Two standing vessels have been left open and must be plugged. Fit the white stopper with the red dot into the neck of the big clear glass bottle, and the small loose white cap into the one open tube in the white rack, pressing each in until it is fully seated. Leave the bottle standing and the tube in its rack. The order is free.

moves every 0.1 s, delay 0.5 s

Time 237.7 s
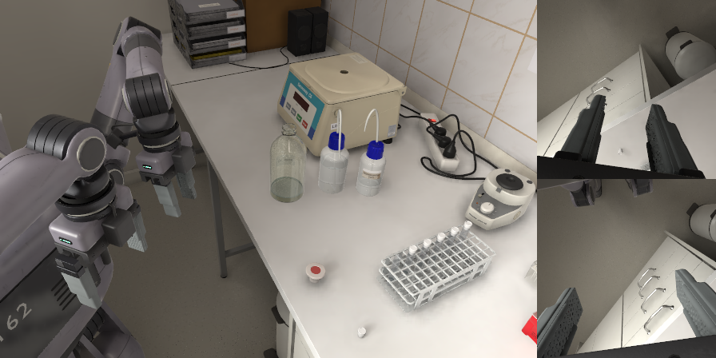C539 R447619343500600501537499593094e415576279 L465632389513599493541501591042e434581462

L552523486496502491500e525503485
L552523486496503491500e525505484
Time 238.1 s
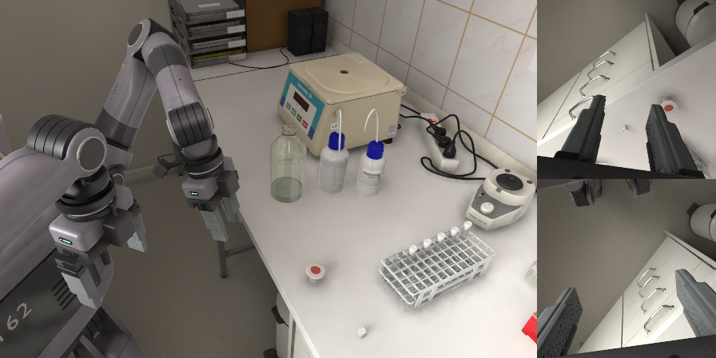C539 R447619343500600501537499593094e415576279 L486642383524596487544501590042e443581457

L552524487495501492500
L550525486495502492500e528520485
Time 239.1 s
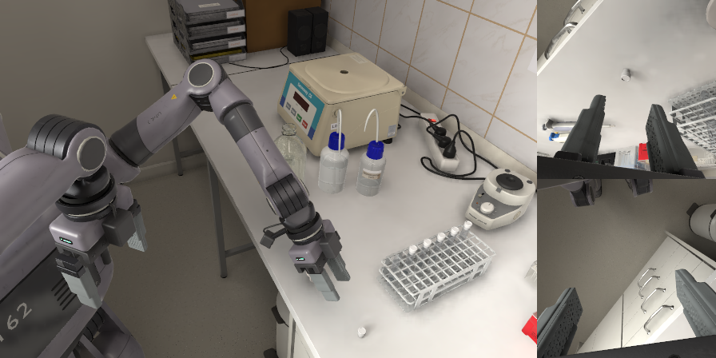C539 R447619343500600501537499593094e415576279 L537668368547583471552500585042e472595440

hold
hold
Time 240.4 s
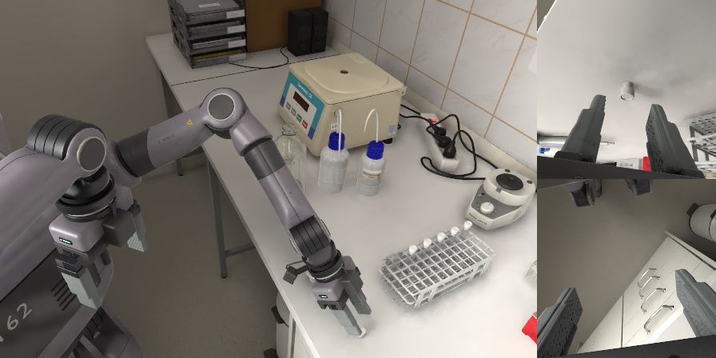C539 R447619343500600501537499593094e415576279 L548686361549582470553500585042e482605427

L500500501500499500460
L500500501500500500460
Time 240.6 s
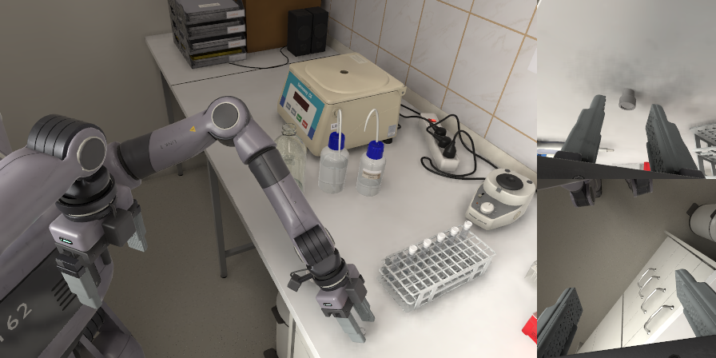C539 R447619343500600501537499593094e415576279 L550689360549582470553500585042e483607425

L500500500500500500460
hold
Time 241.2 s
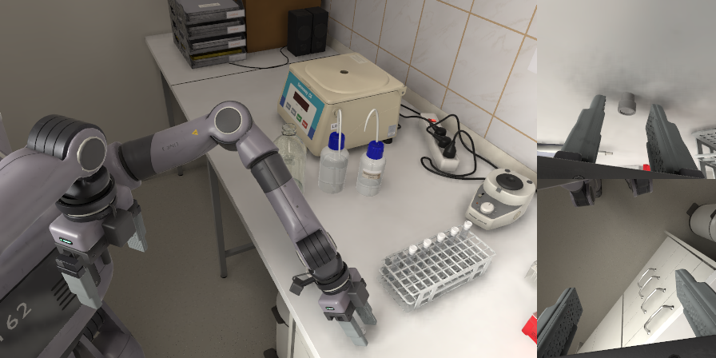C539 R447619343500600501537499593094e415576279 L550691359549582470552500585042e484609425

hold
hold
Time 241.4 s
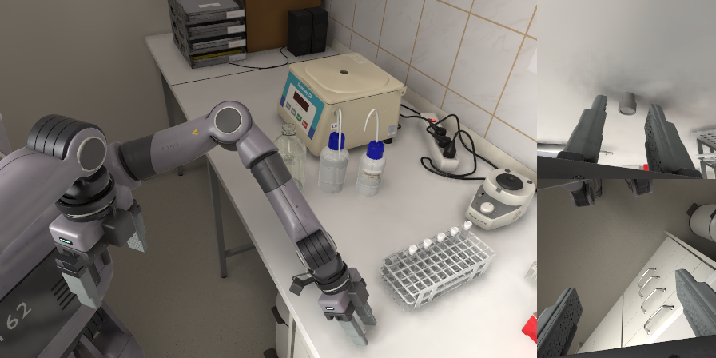C539 R447619343500600501537499593094e415576279 L550691359549582470552500585025e484609424

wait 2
L502486503500498498500
L505471507499496496500
L509459513498492493500
L512457519497488491500e489485518
L516458523496486489500e490493523
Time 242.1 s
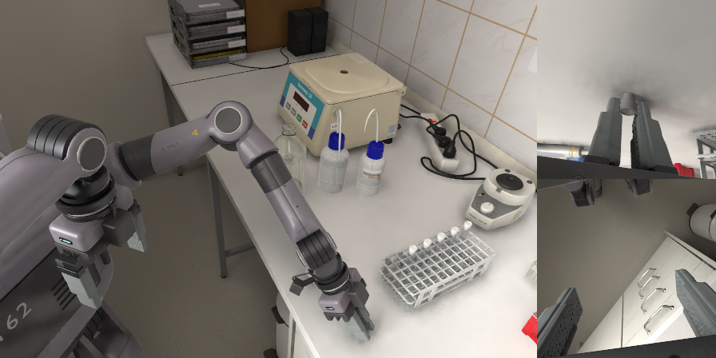C539 R447619343500600501537499593094e415576279 L550691359549582470552500585015e484609424

L519462529496485488500e491496521
L523468534496485488500e491497518
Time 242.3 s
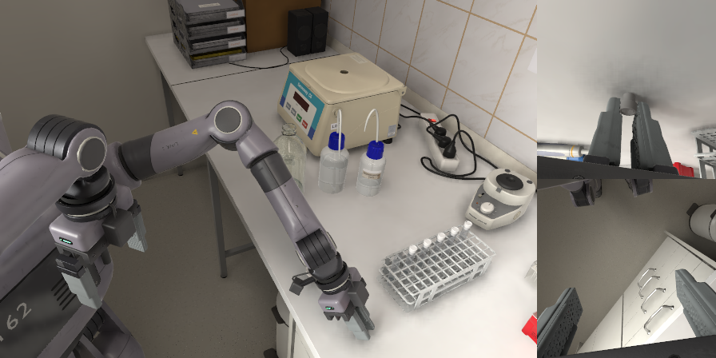C539 R447619343500600501537499593094e415576279 L551689360550581470551500586015e484608425

L524475537496486488500e494501516
L525485537497487489500e497506514
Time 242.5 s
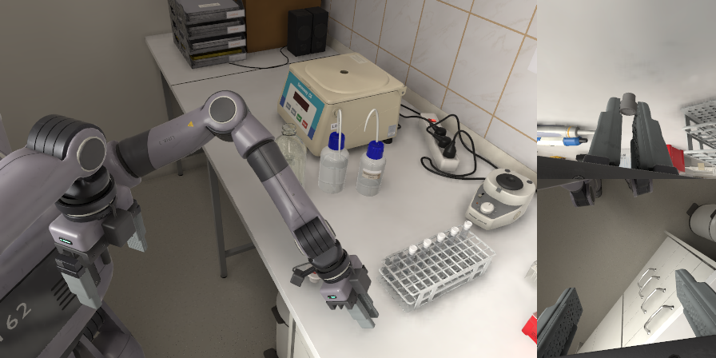C539 R447619343500600501537499593094e415576279 L552681362555579472547499588015e481603427

L523494535497489491500e499506509
L517500527498493494500e499504505
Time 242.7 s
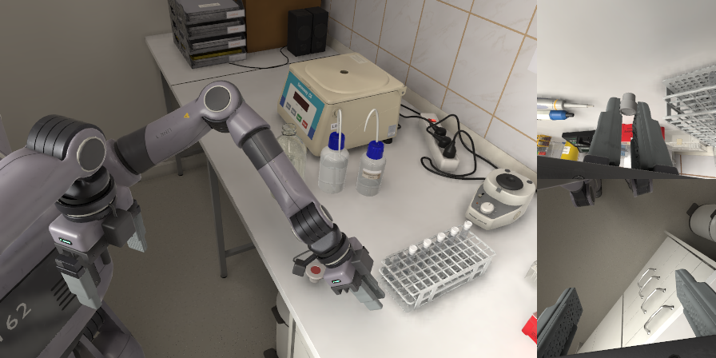C539 R447619343500600501537499593094e415576279 L556671367564573476538498593015e479602432

L512501518e499503504
L506501509
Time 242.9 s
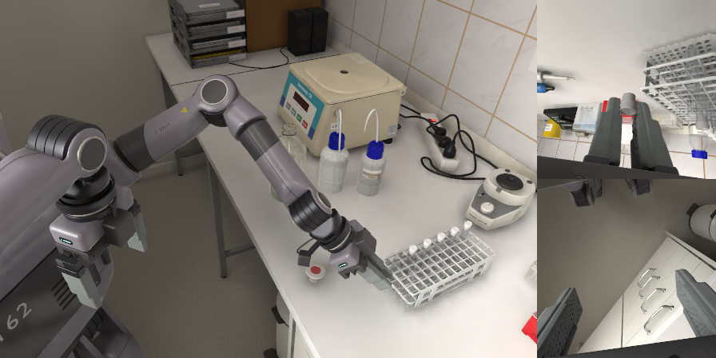C539 R447619343500600501537499593094e415576279 L560664374572567481527498596015e477601436

L502501503
hold
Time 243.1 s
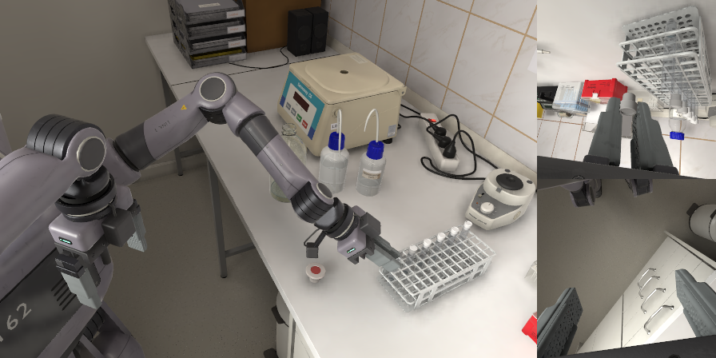C539 R447619343500600501537499593094e415576279 L566660382579560486518499598015e476602439

hold
L499506499
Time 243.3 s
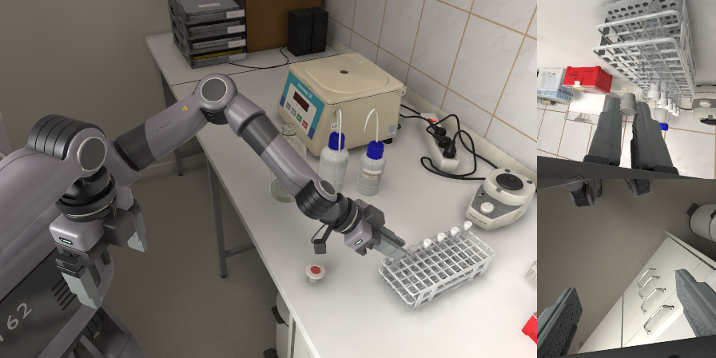C539 R447619343500600501537499593094e415576279 L570660388582556490512500599015e476603440

L499512498
L499511499
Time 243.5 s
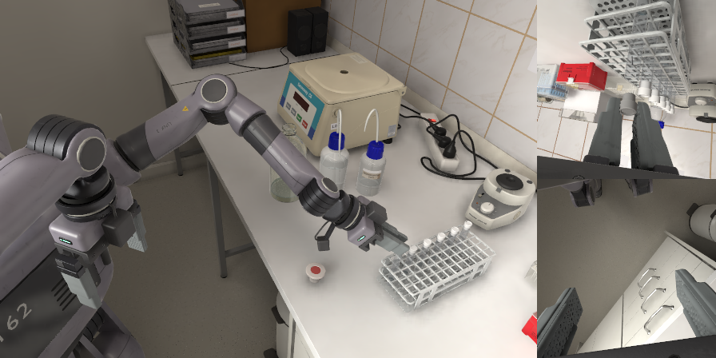C539 R447619343500600501537499593094e415576279 L571661390582556490512500599015e476603441

L499506500
L498503500
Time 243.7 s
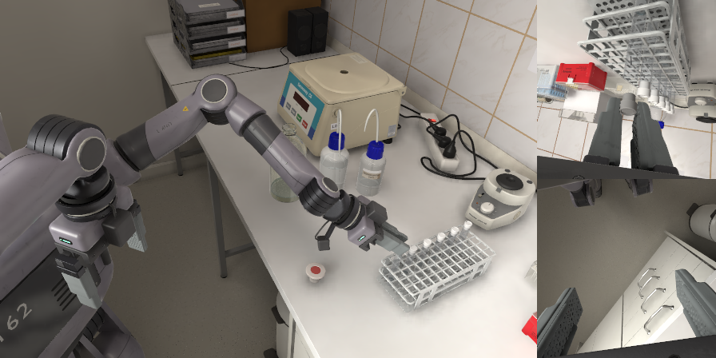C539 R447619343500600501537499593094e415576279 L571661390582556490512500599015e476603441

L498502500500500501500
L499502500501500507500
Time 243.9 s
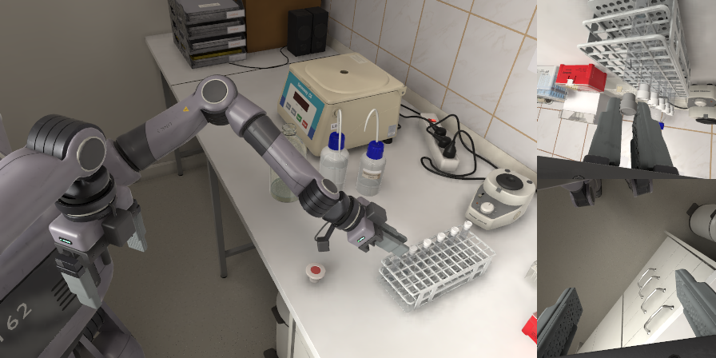C539 R447619343500600501537499593094e415576279 L571662390582556490512500599015e476604441

L500502500502500512500
L501502500502500516500
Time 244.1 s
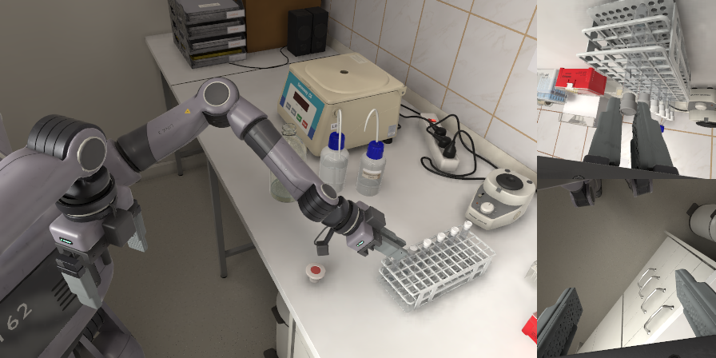C539 R447619343500600501537499593094e415576279 L571664390582556490512500599015e477605441

L501503500502500517500
L502504499501500518500
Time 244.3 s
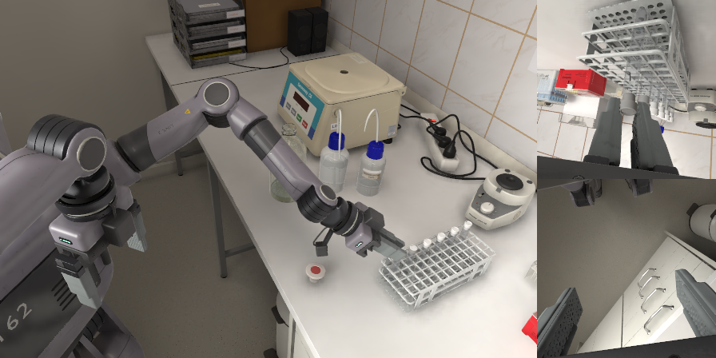C539 R447619343500600501537499593094e415576279 L570665390582556490512500599015e477605441

L502505498501501517500
L501504498501501511500
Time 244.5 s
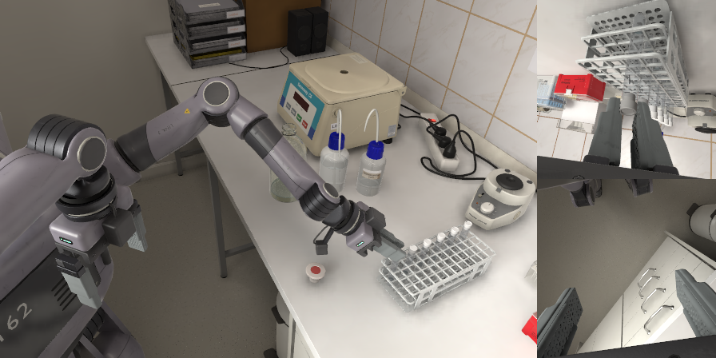C539 R447619343500600501537499593094e415576279 L570665390579561491512500599015e477604440

hold
hold
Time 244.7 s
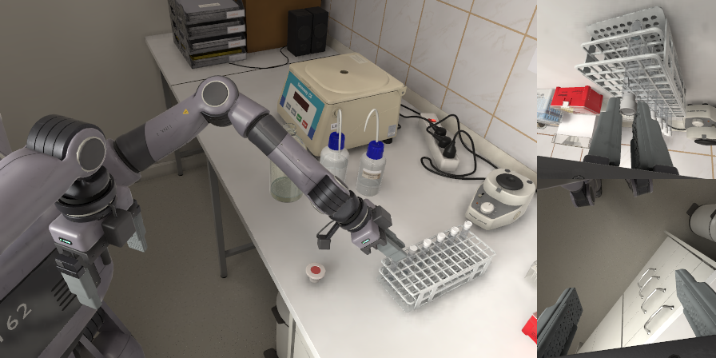C539 R447619343500600501537499593094e415576279 L571666390571570492511499599015e478602436

hold
L501505501
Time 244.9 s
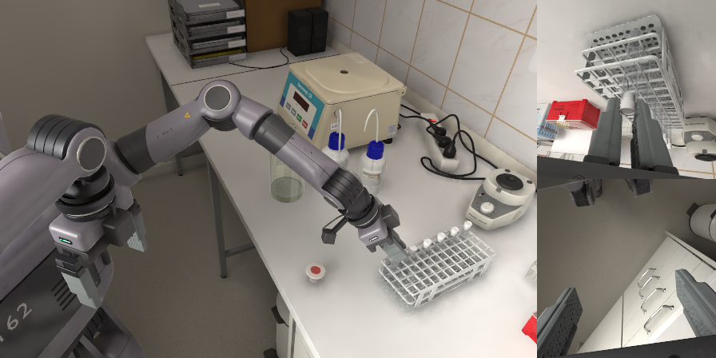C539 R447619343500600501537499593094e415576279 L572666390562578493511500599015e479602433

L501509500
L500512501
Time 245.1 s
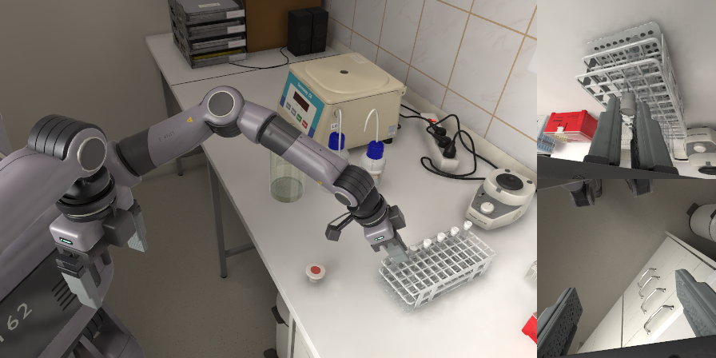C539 R447619343500600501537499593094e415576279 L572667390557582493512500599015e481605431

L499516501
L500518502500500502500
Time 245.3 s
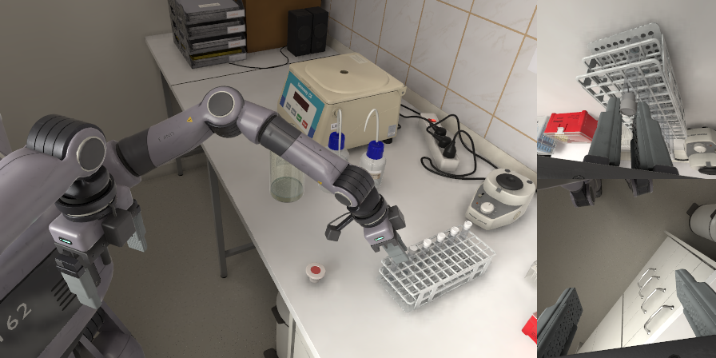C539 R447619343500600501537499593094e415576279 L572667390557582494512500599015e481605431

L499520502
L499520502
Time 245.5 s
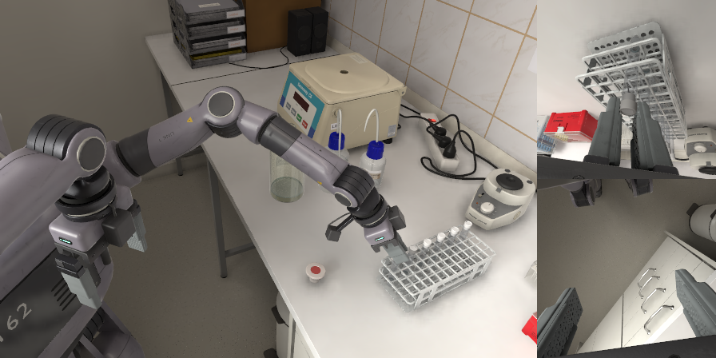C539 R447619343500600501537499593094e415576279 L572667390558581493512500599015e481605431

hold
hold
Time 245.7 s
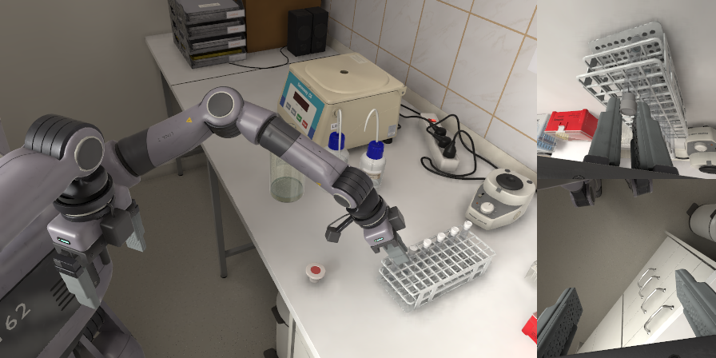C539 R446619343500600501537499593094e415576279 L572668389558581493512500599015e481605430

hold
hold
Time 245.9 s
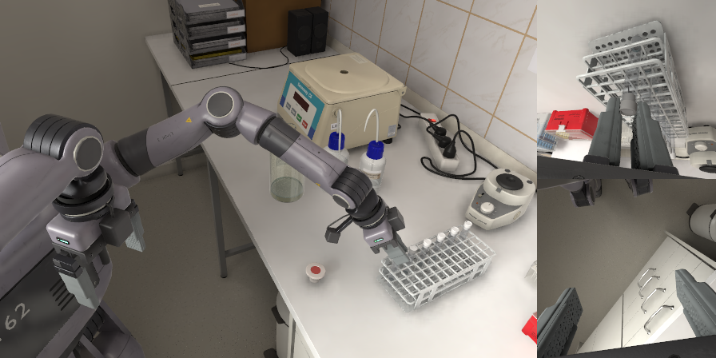C539 R446618343500600501537499593094e415576279 L572668389559580493512500599015e481605431

L499509502
L499502502501500503523
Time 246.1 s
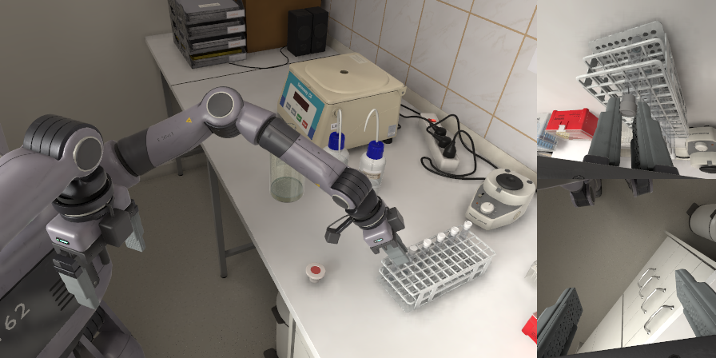C539 R446619343500600501537499593094e415576279 L572668389559580493512500599015e481605431

L500500501
hold
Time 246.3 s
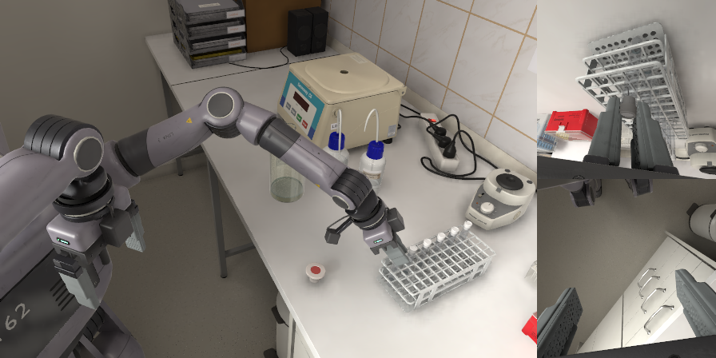C539 R446619343500600501537499593094e415576279 L572668389559580493512500599015e481605431

hold
L500500500
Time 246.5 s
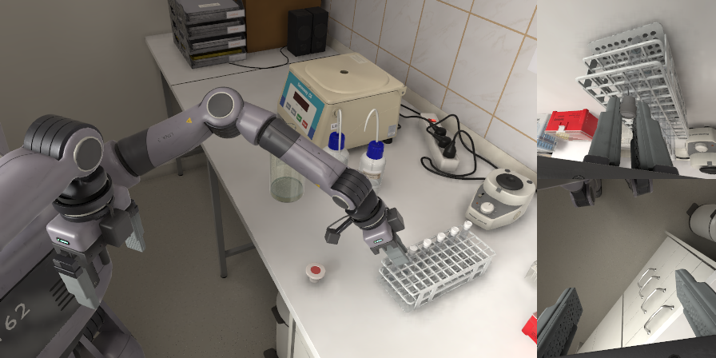C539 R446619343500600501537499593094e415576279 L572668389559580493512500599015e481605431

hold
L499498500
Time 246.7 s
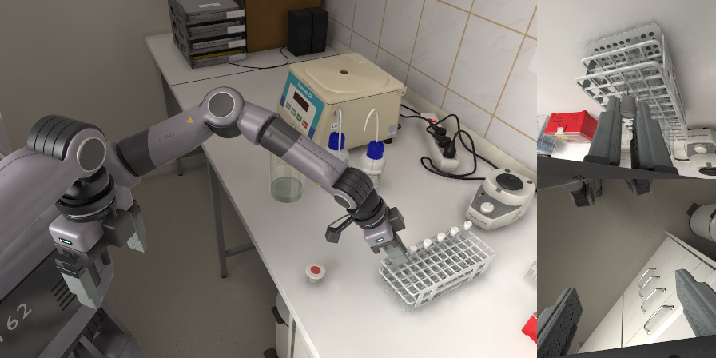C539 R447619343500600501537499593094e415576279 L572668390558582493512500599015e481605431

L493489501
L484480502
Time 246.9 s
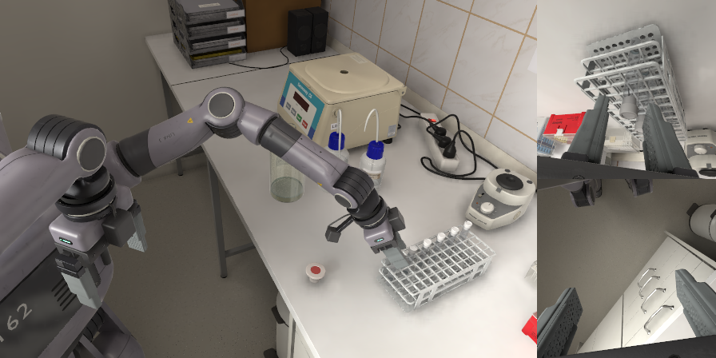C539 R447619343500600501537499593094e415576279 L572668390557582493512500599038e481605430

L470476503
L459479504500500500532
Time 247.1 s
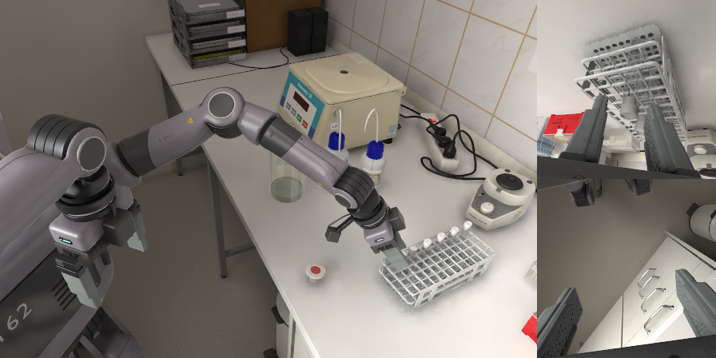C539 R447619343500600501537499593094e415576279 L572668390557582493512500599038e481605430

L452491505e475485533
L448504506
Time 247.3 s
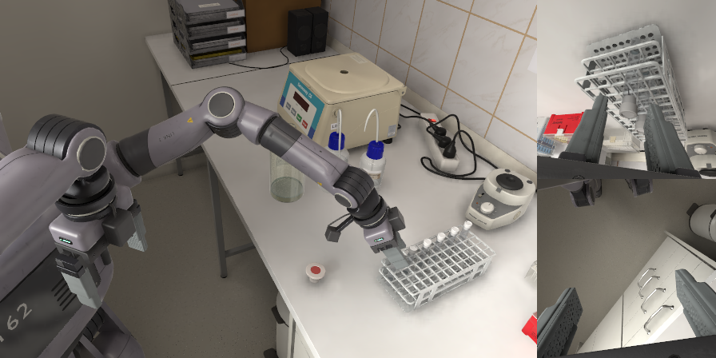C539 R447619343500600501537499593094e415576279 L571668390557582493512500599038e481605431

L447511507500501500500
L447512506
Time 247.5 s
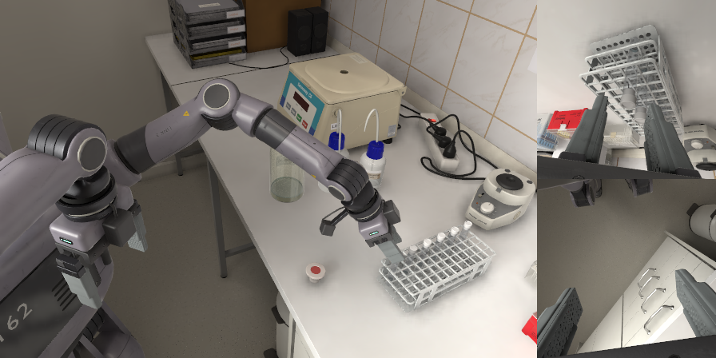C539 R447619343500600501537499593094e415576279 L567663390557582493512500599038e479602433

L448516506
L453522505
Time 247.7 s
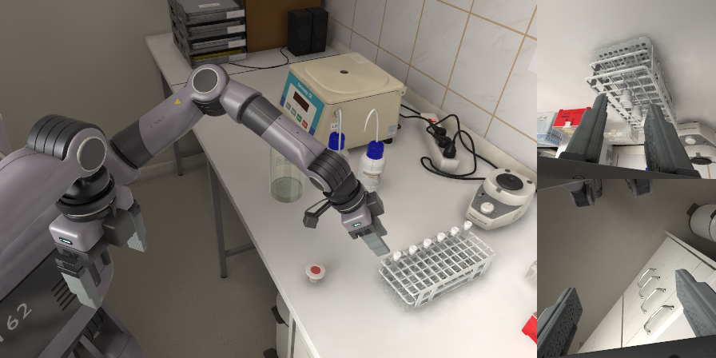C539 R447619343500600501537499593094e415576279 L558658391557582493512500599038e474597439

L466530504e495513515
L481533502
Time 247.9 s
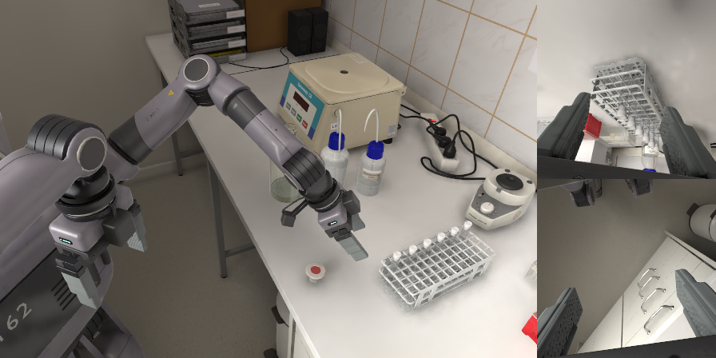C539 R447619343500600501537499593094e415576279 L547660393557582493512500599070e469595446

L495529501
L502521500
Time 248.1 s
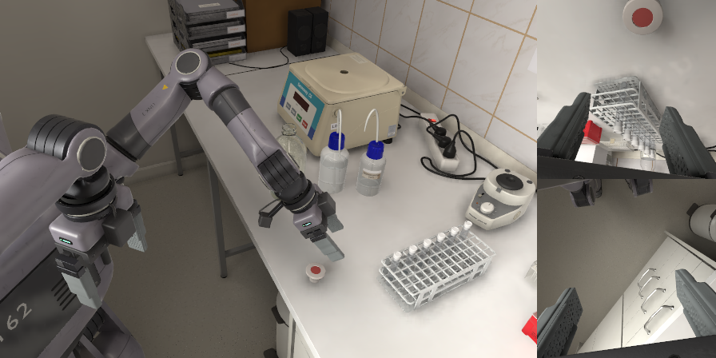C539 R447619343500600501537499593094e415576279 L535663394558581492513500599070e464594452

L503511500
hold
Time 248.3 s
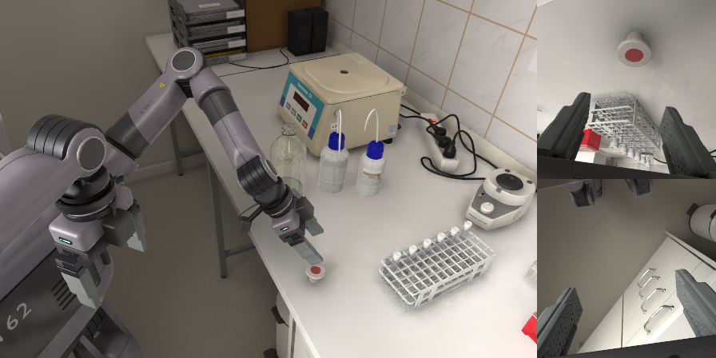C539 R447619343500600501537499593094e415576279 L526668395557582492513500599070e461595457

hold
hold
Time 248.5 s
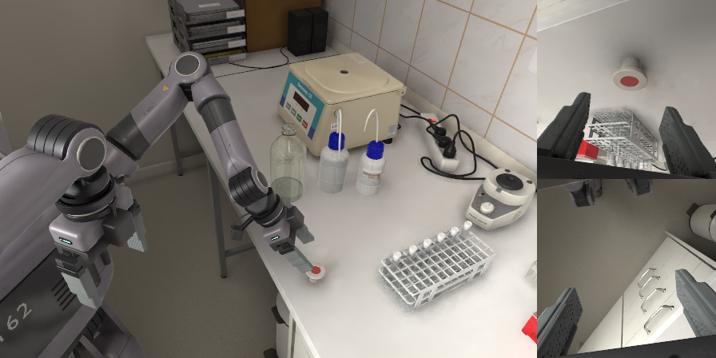C539 R447619343500600501537499593094e415576279 L523675396557582492513500599070e461599458

L508512499
L515523499
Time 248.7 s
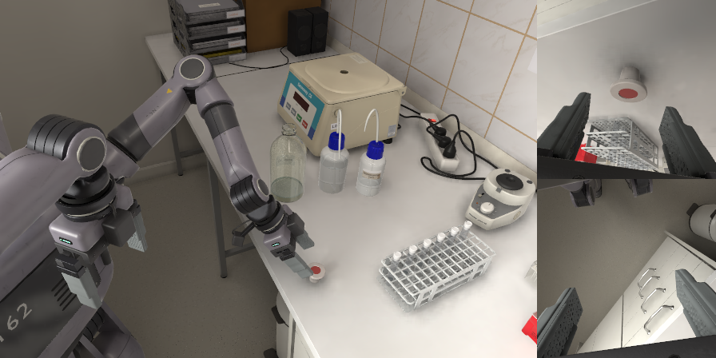C539 R447619343500600501537499593094e415576279 L524679396557582493513500599070e463600457

L516524499
L512517499
L506508500
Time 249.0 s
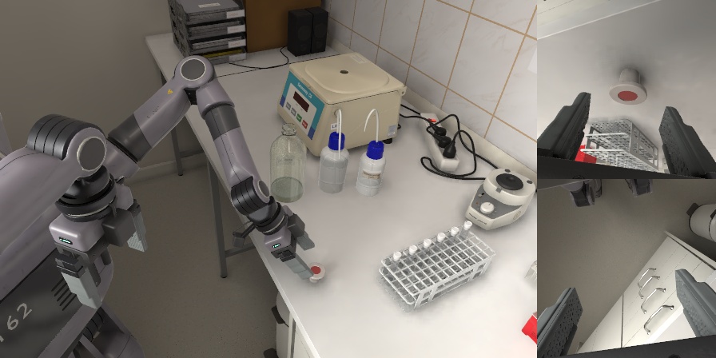C539 R447619343500600501537499593094e415576279 L524679396557582492513500599070e463600457

hold
L500500500
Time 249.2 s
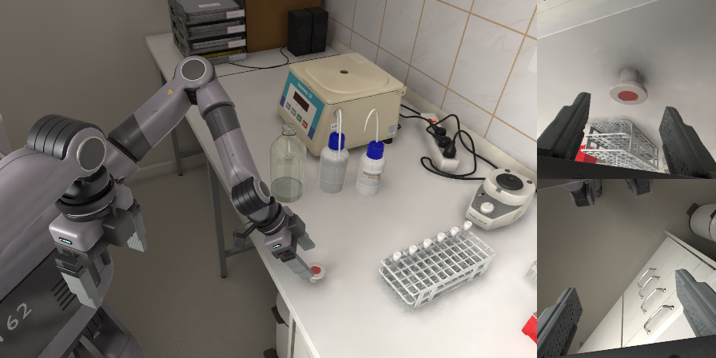C539 R447619343500600501537499593094e415576279 L525680396557582492513500599070e465601456

L500500500500500500460
L500500500500500500460
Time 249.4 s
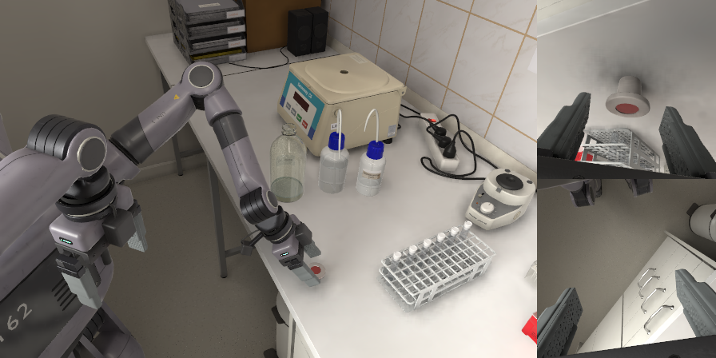C539 R447619343500600501537499593094e415576279 L529686395556582493513500599070e468602453

L500500500500500500460
hold
